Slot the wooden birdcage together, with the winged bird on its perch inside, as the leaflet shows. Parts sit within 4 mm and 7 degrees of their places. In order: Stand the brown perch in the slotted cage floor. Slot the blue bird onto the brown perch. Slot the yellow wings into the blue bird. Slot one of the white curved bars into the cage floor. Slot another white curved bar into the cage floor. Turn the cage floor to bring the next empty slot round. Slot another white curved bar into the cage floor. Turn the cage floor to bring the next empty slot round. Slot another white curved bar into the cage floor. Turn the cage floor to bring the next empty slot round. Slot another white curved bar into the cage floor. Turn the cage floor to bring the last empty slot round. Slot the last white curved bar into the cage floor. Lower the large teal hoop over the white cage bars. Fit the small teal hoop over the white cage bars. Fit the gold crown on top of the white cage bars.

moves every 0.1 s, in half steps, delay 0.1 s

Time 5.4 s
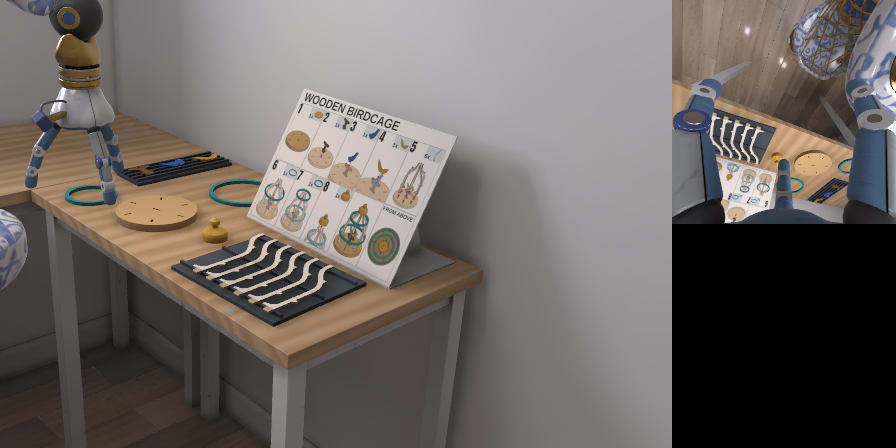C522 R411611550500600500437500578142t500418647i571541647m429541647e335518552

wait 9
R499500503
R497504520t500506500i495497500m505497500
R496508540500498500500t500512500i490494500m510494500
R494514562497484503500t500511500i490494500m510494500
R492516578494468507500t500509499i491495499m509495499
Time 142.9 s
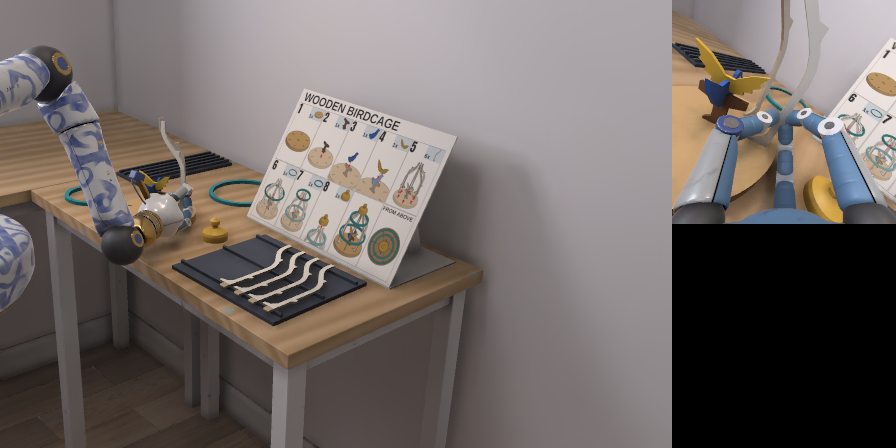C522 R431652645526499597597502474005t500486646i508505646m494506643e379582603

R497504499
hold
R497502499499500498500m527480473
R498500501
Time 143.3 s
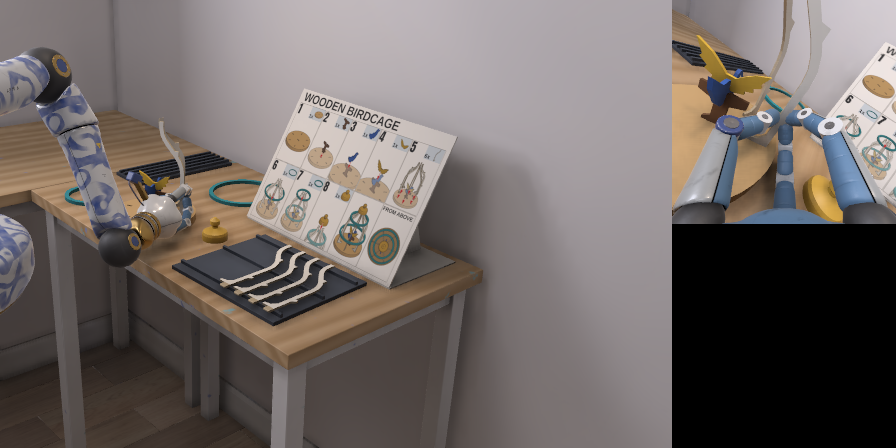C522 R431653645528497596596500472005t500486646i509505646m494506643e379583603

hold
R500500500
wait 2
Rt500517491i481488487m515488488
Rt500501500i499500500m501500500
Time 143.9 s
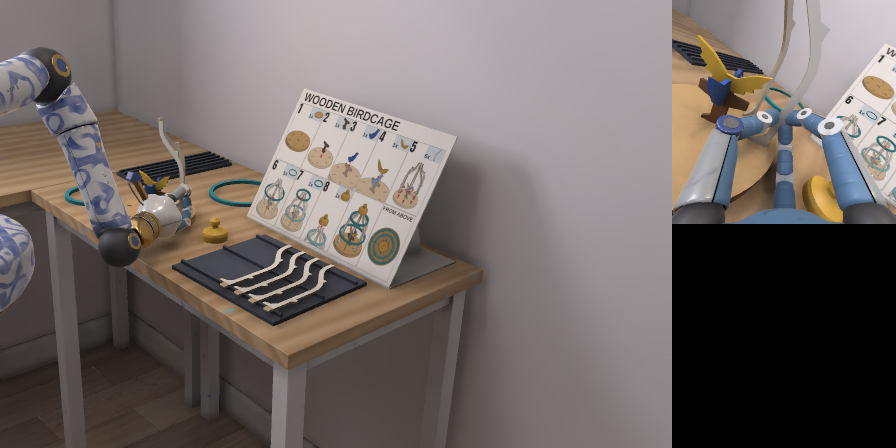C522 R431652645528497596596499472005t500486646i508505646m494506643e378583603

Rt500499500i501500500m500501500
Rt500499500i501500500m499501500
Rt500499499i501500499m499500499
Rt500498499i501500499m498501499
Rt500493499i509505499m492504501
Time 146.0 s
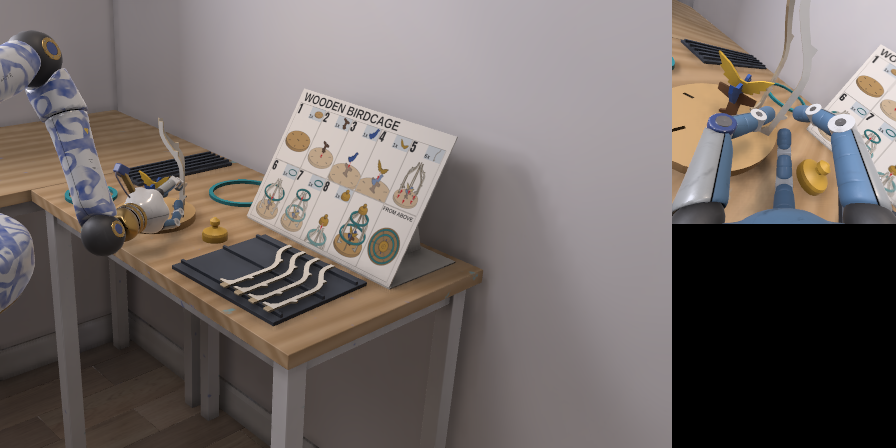C522 R426648637530509595596498471023t500480646i517510647m484510646e375576603

R459452499429508504500t500504501i495497500m504497500e385324446
R461456500425506499500t500504500i495497500m504497500e392332420
R465460503425502488500t500506500i495497500m504498500e404360406
R467462504427498477500t500506500i495497500m504498500e422396410
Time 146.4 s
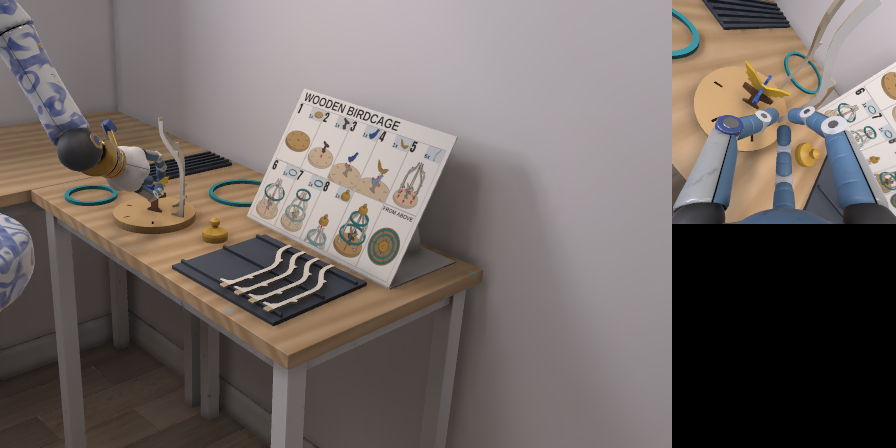C522 R418640637534553578594484470012t500485647i512507647m488507647e353543594

R470464505429492467500t500505500i495497500m504498500e433430425
R472466506433488459500t500506500i495497500m504497500e439460446
R476472509439486453500t500506500i495498500m504497500e433494470
R476476511444486449500m505497500
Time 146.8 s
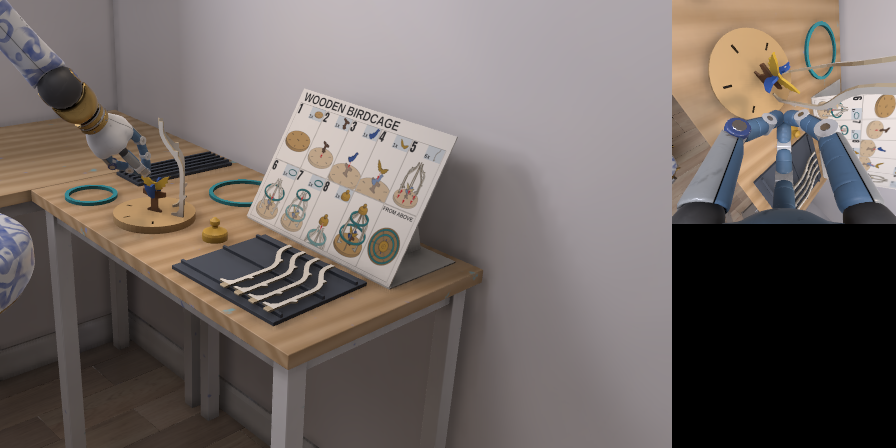C522 R412634637546575548587451492001t500492647i507504648m492505647e338527579

R473476515444486449500t500504498i494496497m505497498
R468474517443488451500t500505497i493496496m506497497
R469474525442490454500i494496496
R470480533439492457500t500506498i493496496m506496497
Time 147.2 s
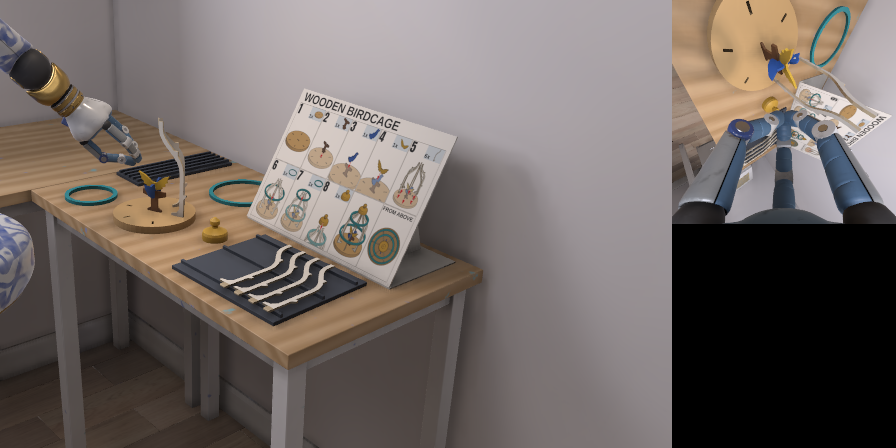C522 R407628639569569523564428525000t500493647i506504648m493504648e327530577

R482498543433498466500
R500518549433504476500t500506497m506496496
R518536553435508499500t500505498i494496497m505497497
R528544551443512518500
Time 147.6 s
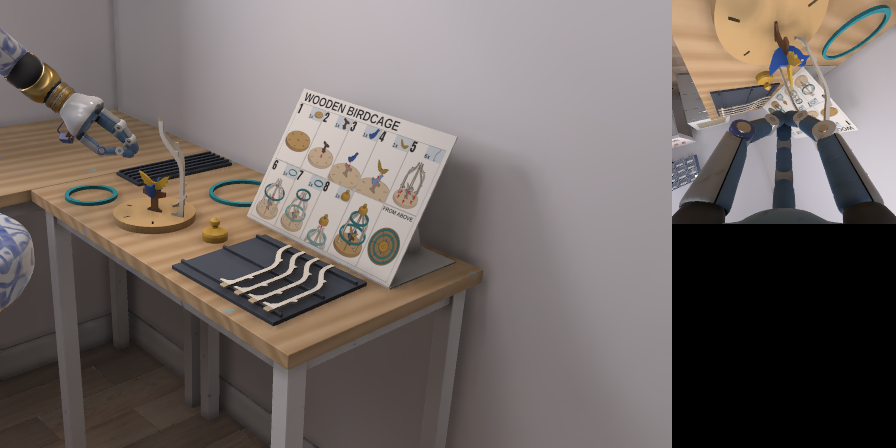C522 R405629648582557493549437560000t500493648i506504648m493504648e330542588

R533538541462510523500t500505497i494496496m506497497
R530530529482506520500t500505497i494496496m505497497
R520518514494504511500t500504497
R514510503t500505497i493496496m506496496
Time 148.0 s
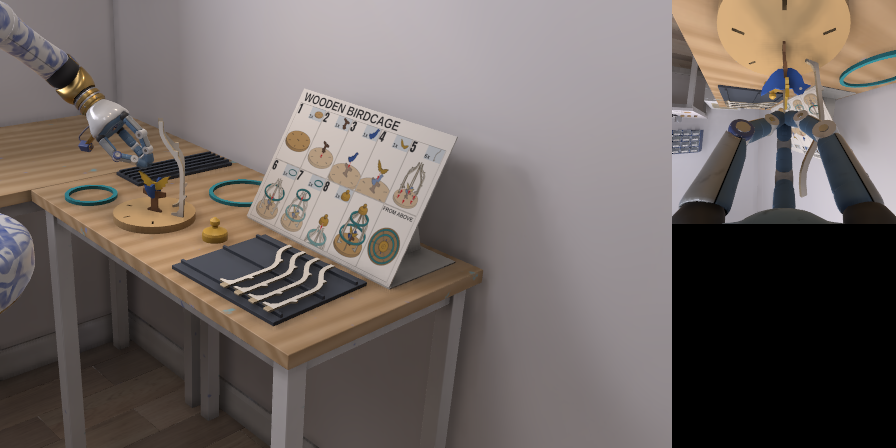C522 R411637655572564473561461569000t500493647i506504648m493504648e347559601

hold
R502500499
hold
Ri494496496
hold
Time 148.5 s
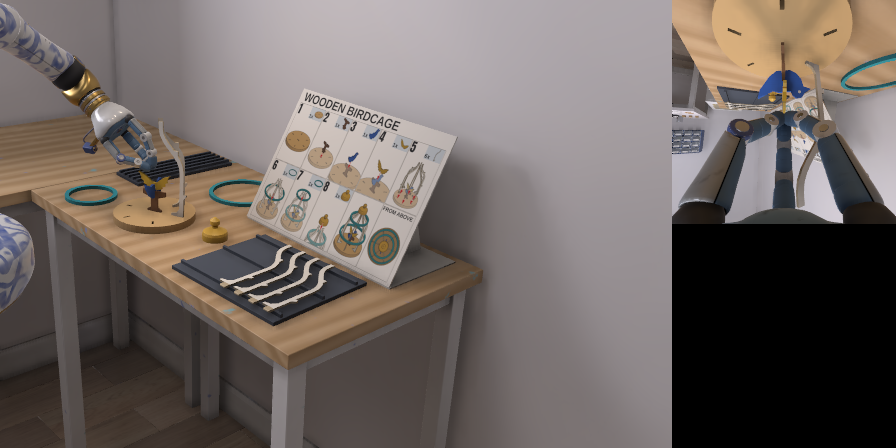C522 R412638655571564472561462569000t500493647i506504648m493504647e349561602

hold
R507510497i494497497m506497497
R513522495
R515528494t500504498
R511526496
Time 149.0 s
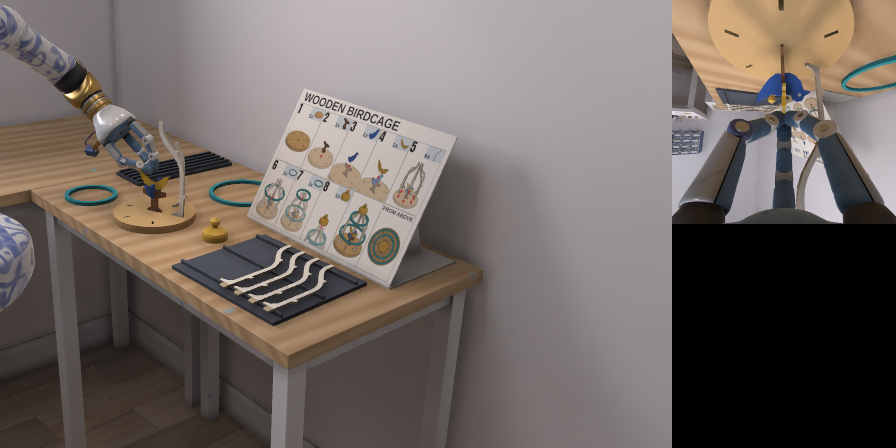C522 R413639654571564472561462569000t500493647i506504648m493504647e349562602

R506518498
R502512499
R502508499
R502508499
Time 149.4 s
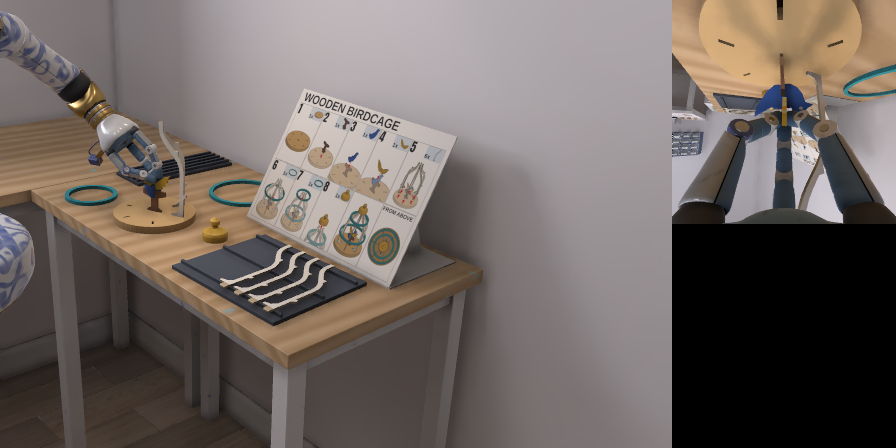C522 R415644654571564472561462569000t500493647i506504648m493504647e350564603

R501508497500502500500i494496497
R500510496
R502510495t500515491i481487486m520489486
R502512495498502501500t500525482i468479470m532481471
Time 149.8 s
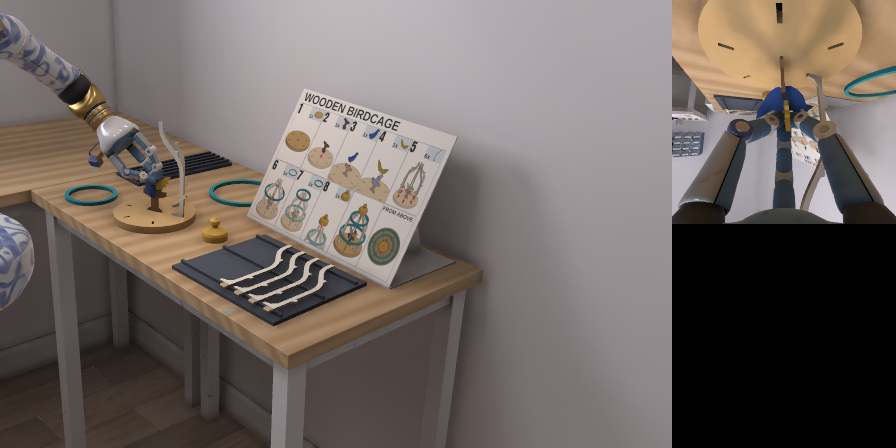C522 R415645654571564472562461568000t500494647i505506648m493505647e350565603

R504514494t500530476i463476460m538478461
R504514494
R507516495t500529478
R507518495i465474461
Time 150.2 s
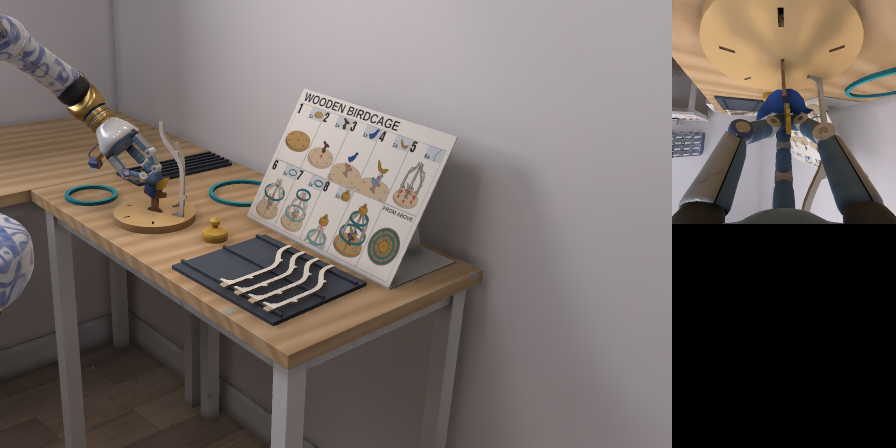C522 R414646653571564472562461568000t500497645i502507647m493503647e350565603

hold
hold
hold
R506514493
R505510492
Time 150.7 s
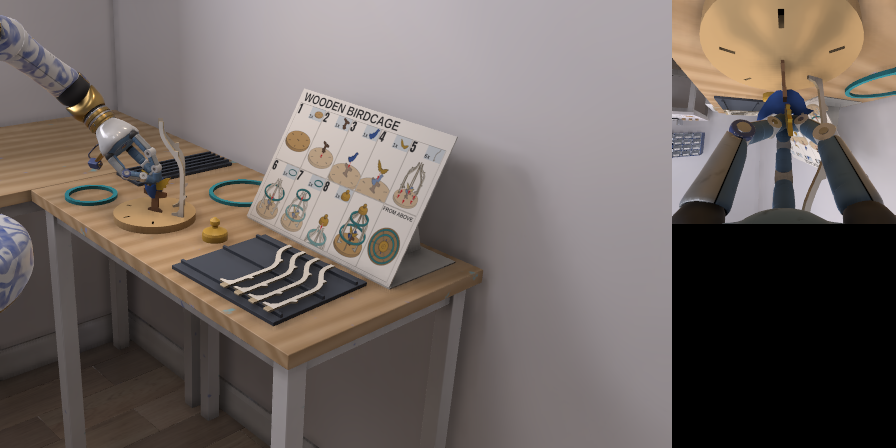C522 R414646653572564472562461568000t500498644i501508647m493504647e350566603

R503508492
R503508492
hold
hold
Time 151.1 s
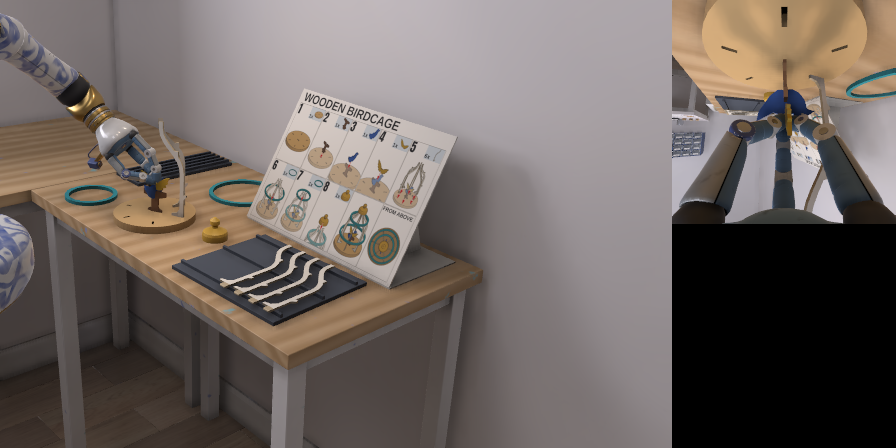C522 R414646653571564472562461568000t500498645i501508647m492503647e350565603

hold
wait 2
R504512494
R504514494
R506518493
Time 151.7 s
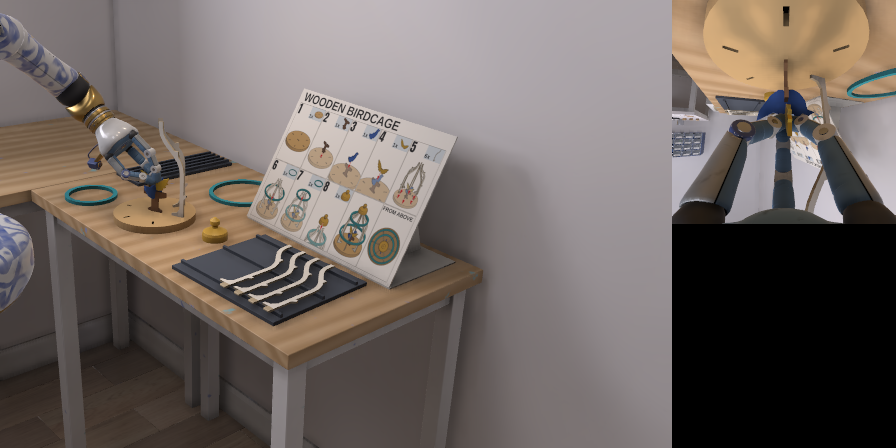C522 R414646652571564472562461568000t500498645i501508646m492503647e350564603

hold
R506520493
hold
Rt500527479
R507518495
hold
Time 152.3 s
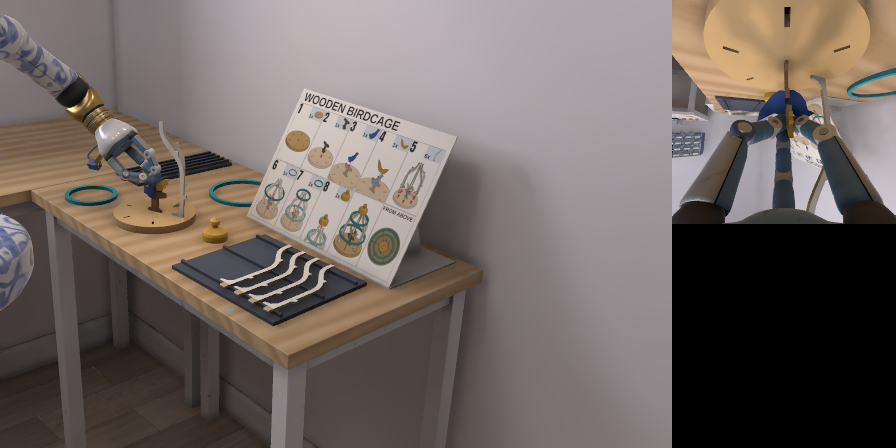C522 R414646652572564472561460568000t500499644i501509646m492503647e349564603

hold
R505514496
R503508497
R503504497
R501500497
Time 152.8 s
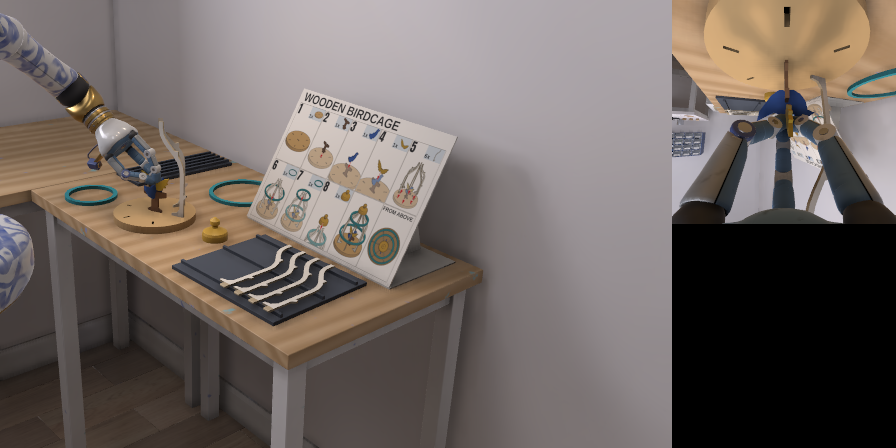C522 R414646652572564472562461568000t500498644i501508646m492503647e349564603

R501494497
R500488500
R496480501t500526481i468474465m537480466
R491472504t500527479i468474464m538480464
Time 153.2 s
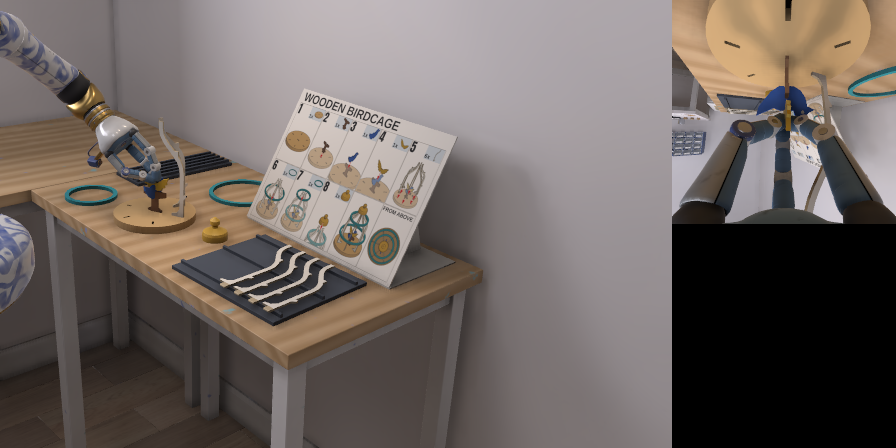C522 R414644652571564471562462568000t500498645i501508646m492503647e350563602

R487468505t500528478i467474462m539480462
R483470506
R487482505
hold
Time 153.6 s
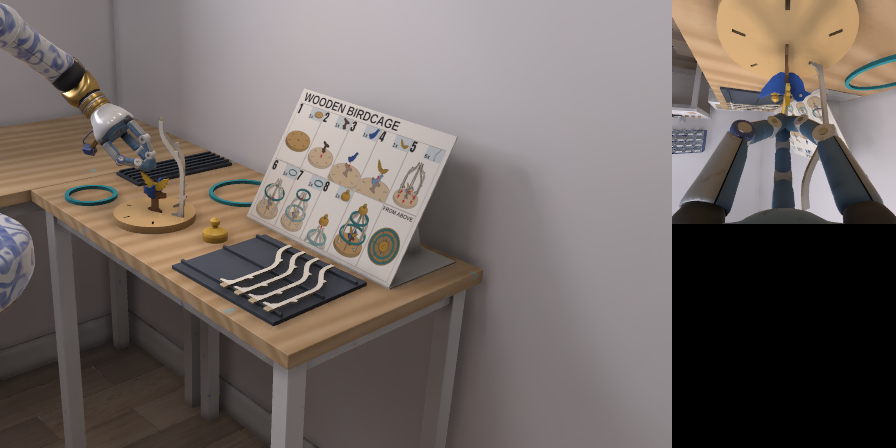C522 R411638653571564471562462568000t500497645i501507646m492503647e349560601

R500500500t500526480i469475465m537481465
Rt500520485i475478474m531485474
Rt500514490i482482483m524489483
Rt500508494i490487490m516494490
Rt500502498i498492496m508499496
Rt500501499i500494497m505501498
Rt500491500i506498500m499504500
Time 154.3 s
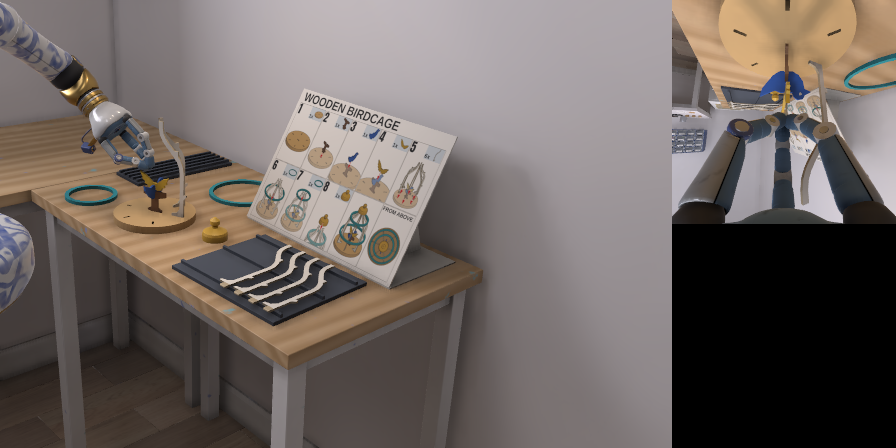C522 R411638653571564471562462568000t500495646i503506647m492502647e348560601

Rt500485499m500503500
Rt500484500i503499500m500501500
Rt500486501
Rm501499500
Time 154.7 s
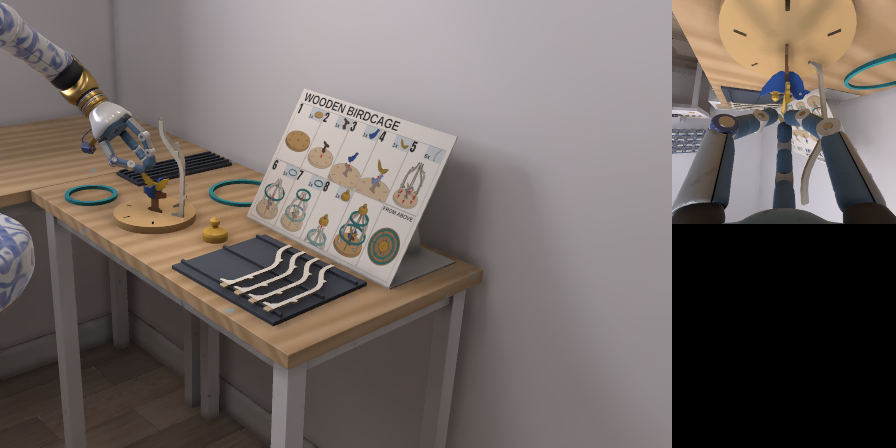C522 R411638653571564471562462568010t500481645i508504647m492506647e348560601

Ri499500500
hold
hold
Rt500501500i499500500m501499499
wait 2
R499498503493492503500
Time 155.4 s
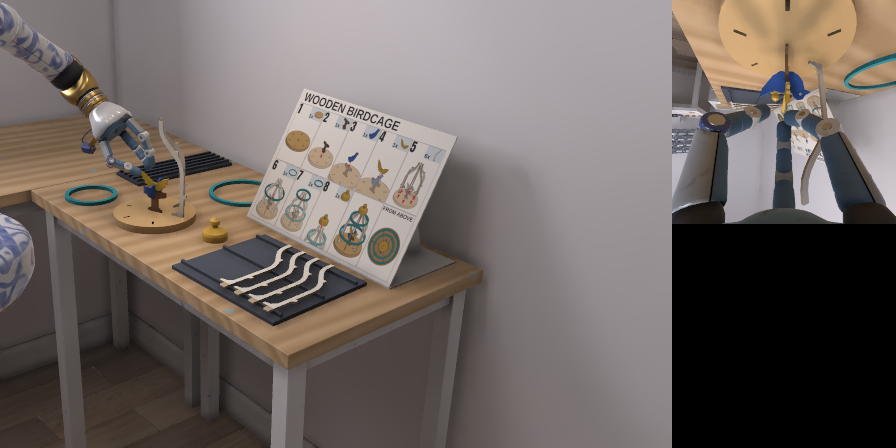C522 R411638653571564471562462568013t500473646i508504647m493504647e348560601

R498498507485484506500
R495500510478478509500
R495502510474476510500
R496504512474474510500
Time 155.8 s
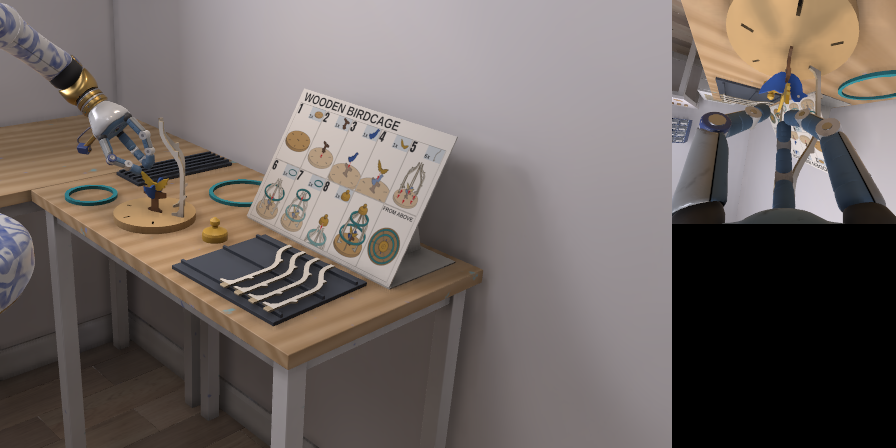C522 R410638655571564472555474579013t500474646i508504647m493504647e349561602

R496510512474474510500
R496512512478476509500
R497512508481480507500
R498504505489488504500
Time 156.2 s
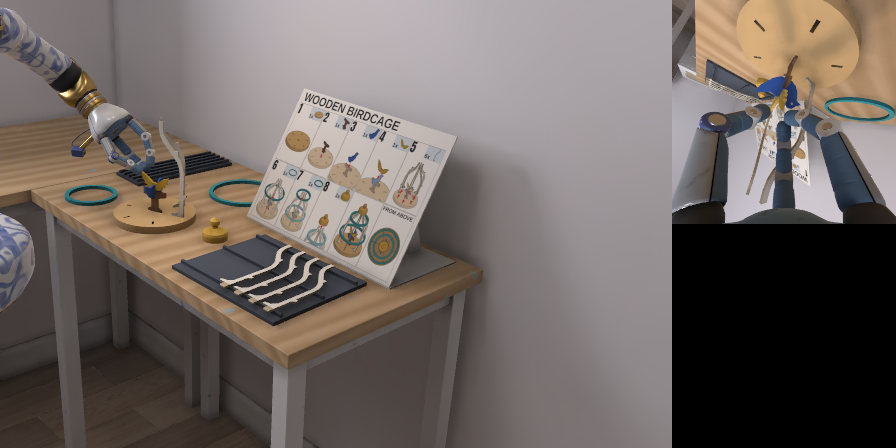C522 R409640658572564473541492591013t500474646i508504647m493504647e351563602

hold
R500500500
hold
hold
R501510497500498500500
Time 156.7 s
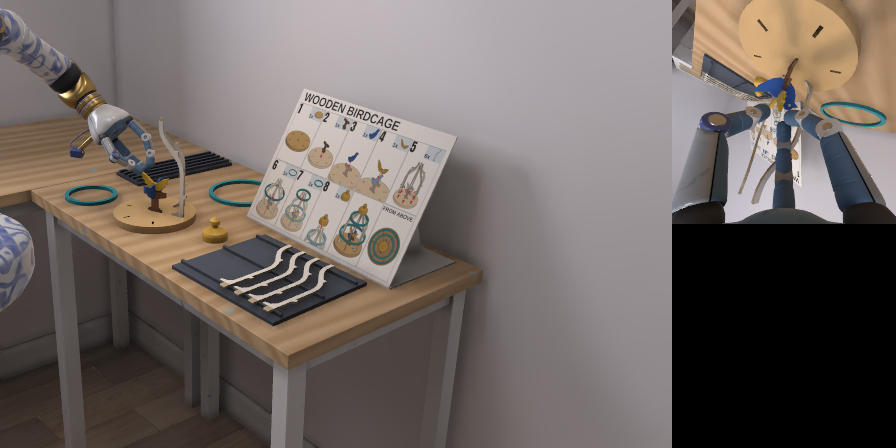C522 R409640658572564473538496592013t500474646i508504647m493504647e351564603

R502522495498496501500
R505526496
R506524498
R505518496
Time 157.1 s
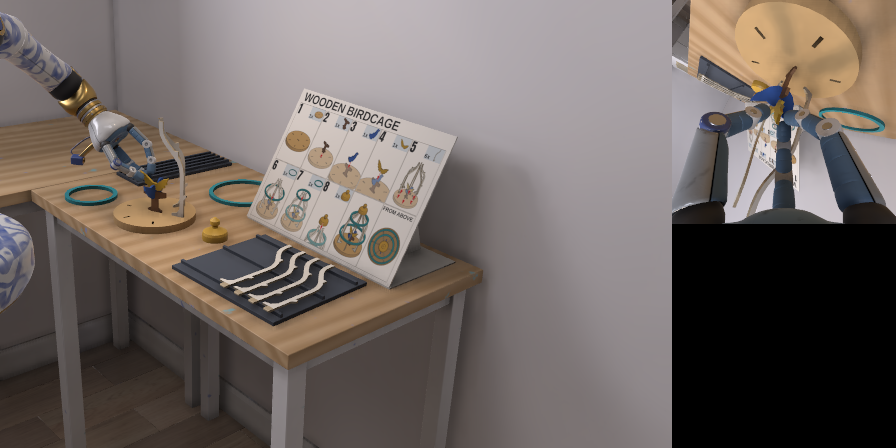C522 R410644657572564474536497593013t500474646i508504647m493504647e351565603

R502512495
R500506494
hold
hold
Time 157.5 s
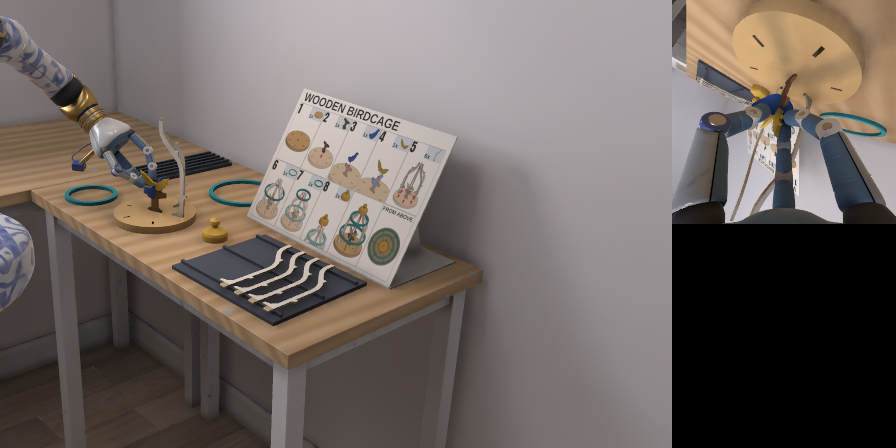C522 R410647656572564474536497593013t500474646i508504647m493504647e351566603

hold
Rt500502501
R501500497
Rt500503501
Rt500503501
Rt500503501
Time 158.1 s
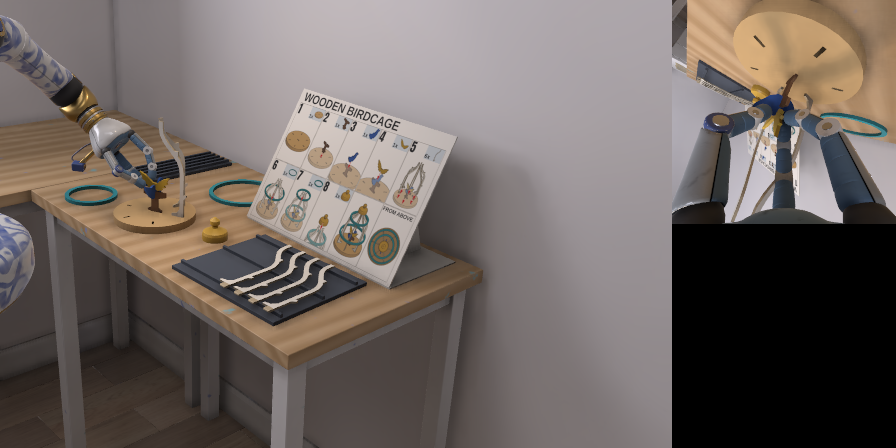C522 R411647656572564474536497593011t500476647i508504647m493504647e351566603

Rt500503501
Rt500504500
Rt500505499
Rt500506499
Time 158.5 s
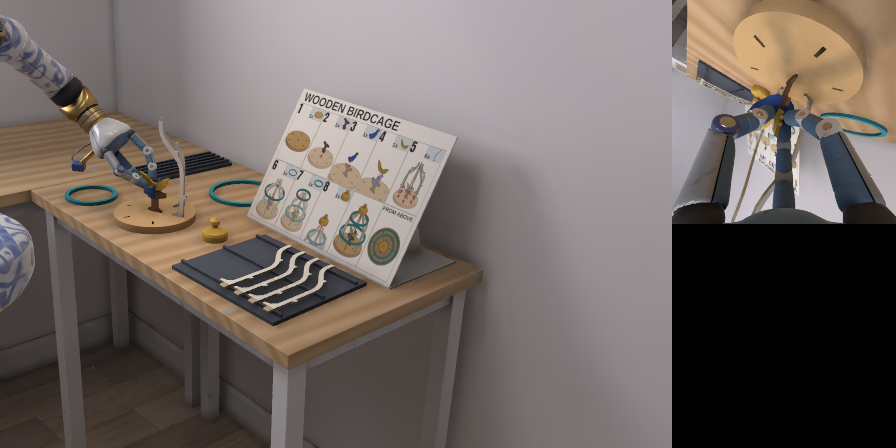C522 R411647656572564474536497593009t500480648i508504647m493504647e351566603

Rt500506499
Rt500505499
Rt500504499
Rt500506498i499499500
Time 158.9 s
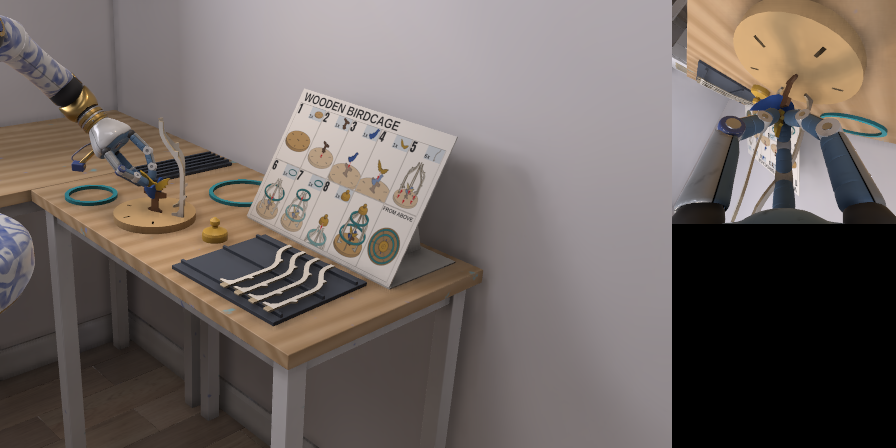C522 R411647656572564474536497593005t500486647i508505647m493504647e351566603

R499500503496498501500t500507497i498498499
R497500503492496501500t500508497
R497502503491494499500t500507496i497496498m501498500
R499502503491494499500i497494498m501497500
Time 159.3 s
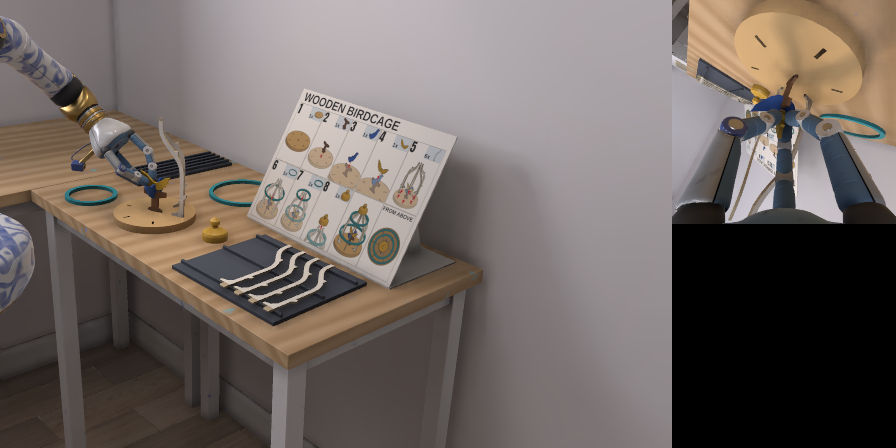C522 R410647656572564473535500594004t500489647i507506647m493505647e351567603

Rt500505496i497493497m502496499
R500500500
hold
hold
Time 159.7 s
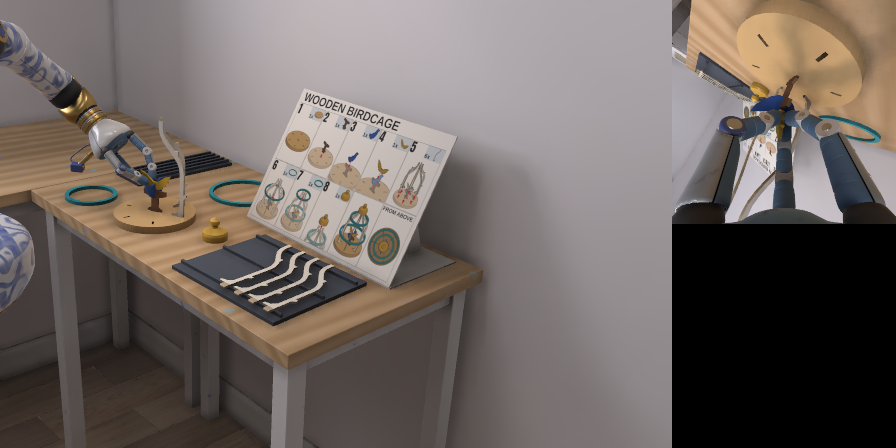C522 R410647657573562472533503594003t500489646i507504647m493505647e351569604

hold
hold
R499498498504498499500
R499500496507498497500
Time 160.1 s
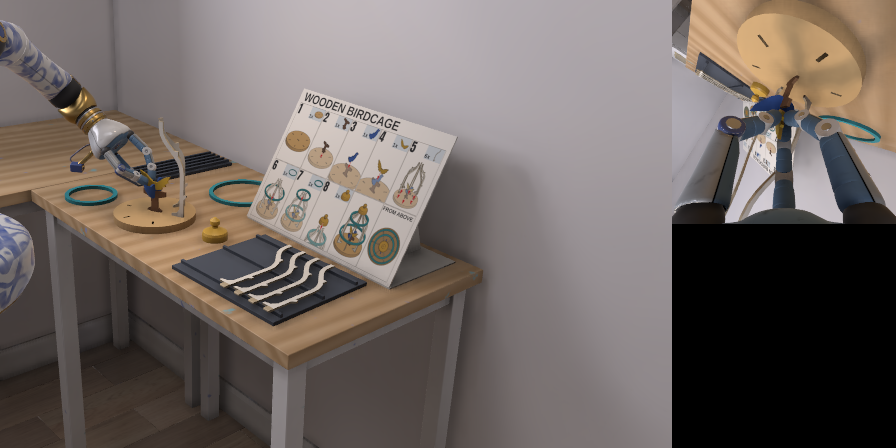C522 R410647657573562473533503594003t500488646i507504647m493504647e351569604

R498500494509500496500
R498500494507502497500
R499498496506500498500
R499498498502500499500
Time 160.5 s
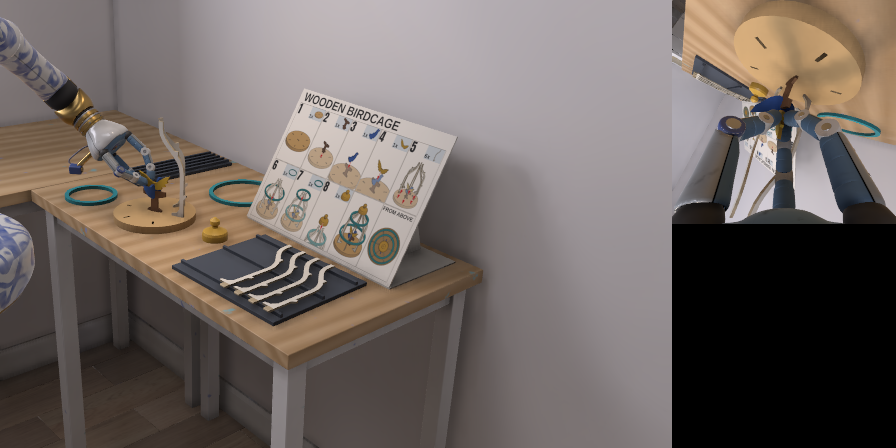C522 R410647656575562476532497595003t500488646i507504647m493504647e349565603

hold
hold
hold
Rt500497499i503501500m497501500
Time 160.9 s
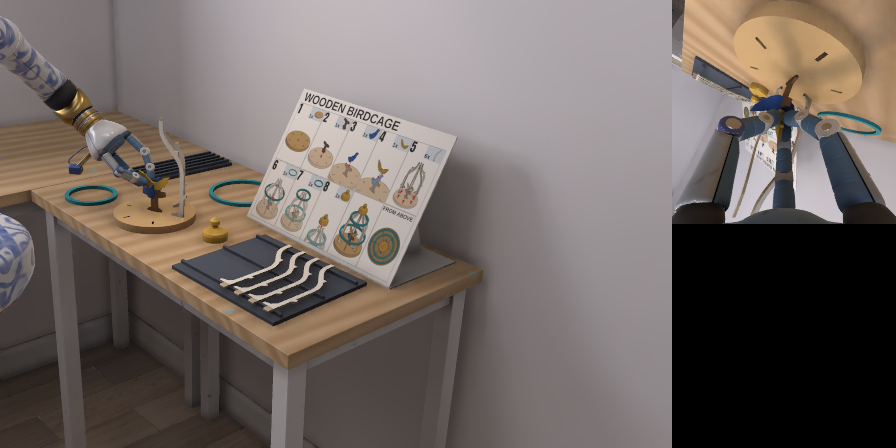C522 R410647656575562477532496595003t500488646i507504647m493504647e348565603

hold
Rt500496500i503502500
Rt500496500i502502500m498502500
Rt500495500i502502500m498502500
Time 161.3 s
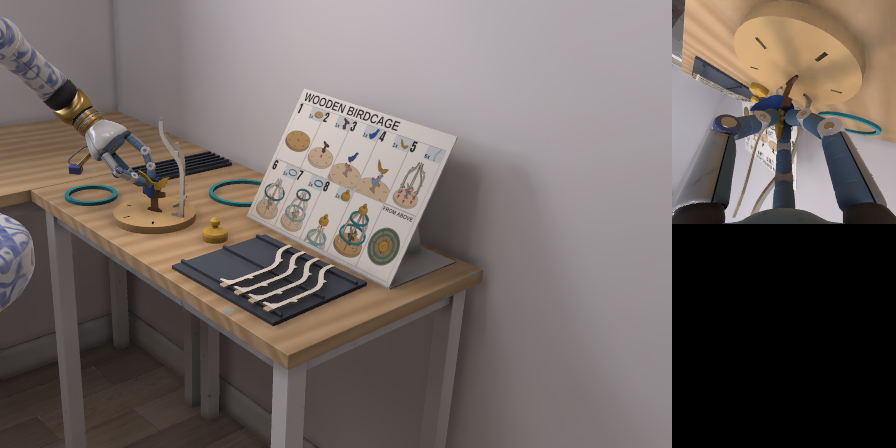C522 R410647656575562477532496595008t500485645i509505646m490505647e348565603

Rt500495501i503501500m498502500
Rt500494501i503501500m497501500
Rt500495501i503501500m497501500
Ri503502500m497501500
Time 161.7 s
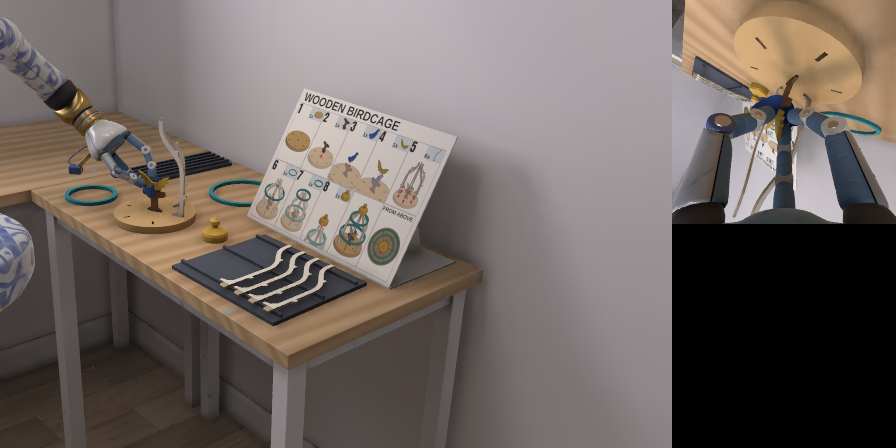C522 R410647656575562477532496595016t500480646i511507646m488507647e348565603

Ri503502500m497501500
Ri503502500m498502499
Rm498502499
hold
R499498503
R498496505
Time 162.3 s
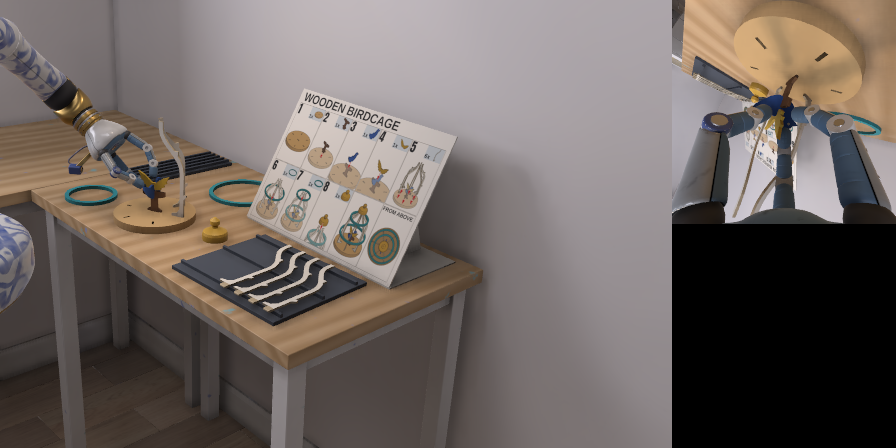C522 R410647656575562477532496595025t500476646i516509646m484510646e348565603

R493490505
R489482504
R487472505
R487466505
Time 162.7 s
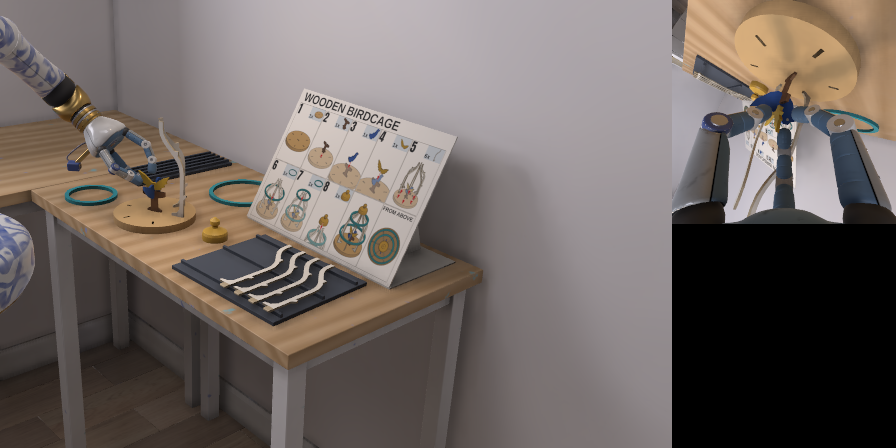C522 R408645657575562477532496595026t500476646i516509646m484510646e348564603

R491466504
R494474500
R498486501
R500494500
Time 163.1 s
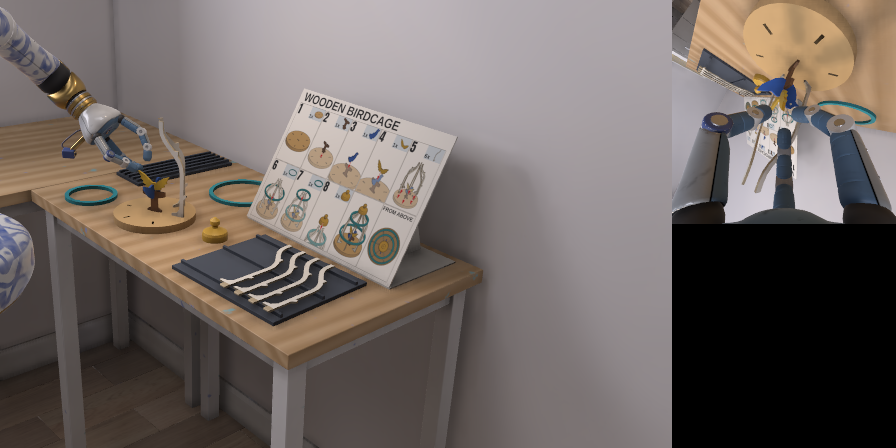C522 R406639658575562477532496595026t500476646i516509646m484510646e347561601

hold
hold
hold
R496486489t500501500i503502500m496502500
R493472471
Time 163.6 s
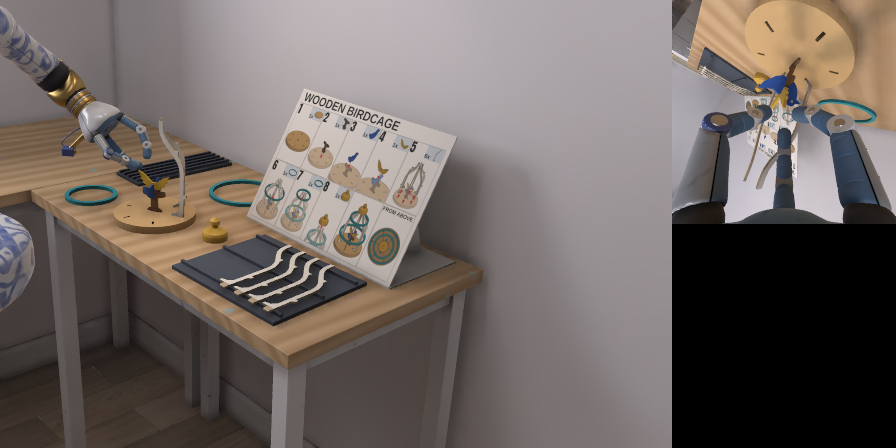C522 R406638658575562477532496595026t500476646i516509646m484510646e347561601

R501466435500502500500t500501500i503502500
R514472402504506500500
R537486389518508502500
R555500393531512503500
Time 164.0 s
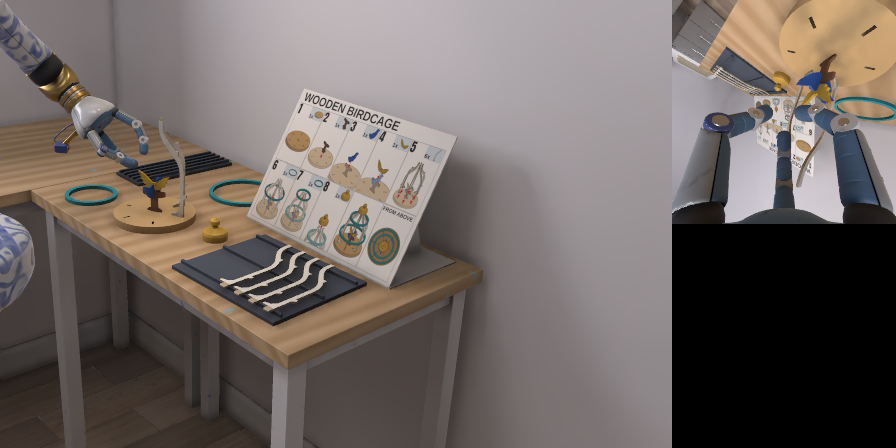C522 R407632642574563477534493594030t500477646i520511646m480512646e344547595

R570514404543518507500
R578522419549526509500
R582522428547536510500
R580522435543544511500
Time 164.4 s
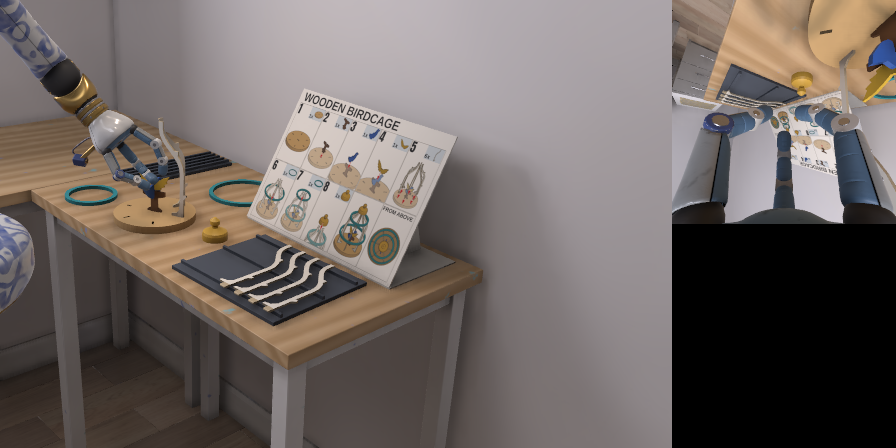C522 R422635623569572488549467581031t500477646i520512646m480512646e346532585

R577520438539550513500
R575518439536556516500
R568516442534558517500
R565516445532560517500
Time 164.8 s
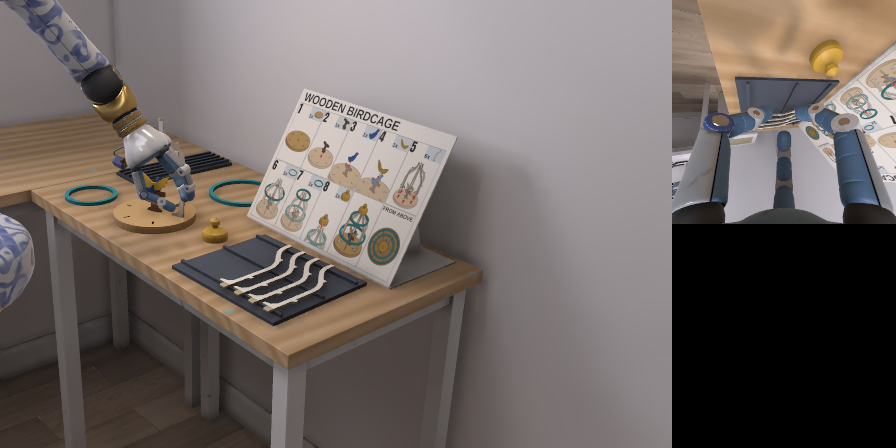C522 R438640610556581486577455545031t500477646i520512646m480512646e358529583

R562514448529562521500
R559512452529562525500
R555512453530564527500
R555512453528562528500
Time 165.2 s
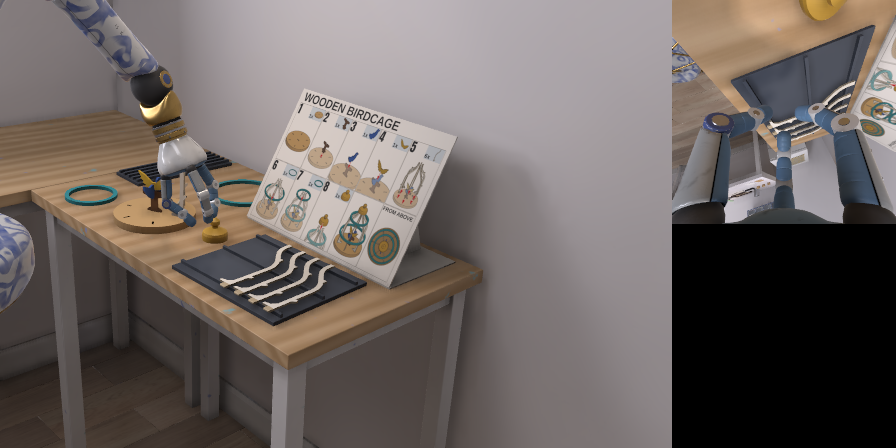C522 R450644599536592484593463495031t500477646i520512646m480512646e378528578

R556516451529560530500
R559518447529558530500
R565524441525556527500
R568528437521550522500
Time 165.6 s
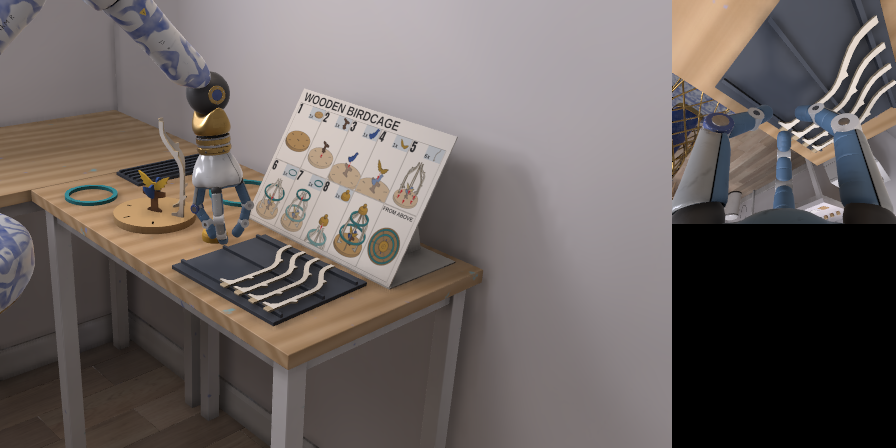C522 R462648588510599493585488450031t500477646i520512646m480512646e398529568

R555530449512532515500
R538530464505518509500
R520524479501508504500
R511514489500504500500
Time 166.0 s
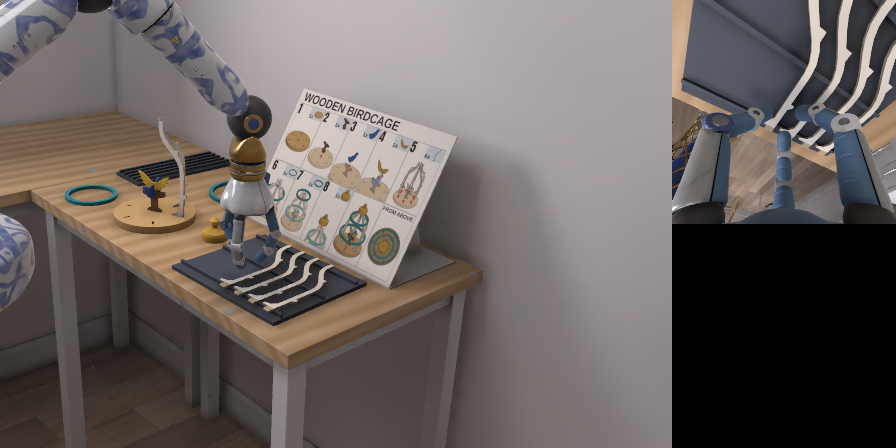C522 R471654579500600500573500432031t500477646i520512646m480512646e413536560

R503506497
hold
R500500500
hold
hold
